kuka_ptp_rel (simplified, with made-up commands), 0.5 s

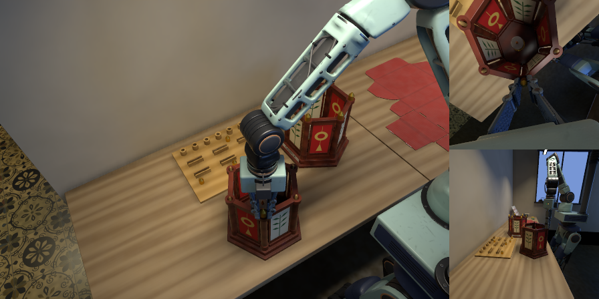R joints -15 32 49 118 -34 45 -66, 274 343 235, 0 0 -100, -50 -86 0, 17. Torso joints 433. Base. Camera -110 579 984, 61 -25 -75, -48 -87 -10

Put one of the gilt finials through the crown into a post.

PTP_REL {A1 -1.03, A2 1.40, A3 -1.30, A4 -0.24, A5 -1.28, A6 -0.87, A7 0.77}
GRIP(9.5)
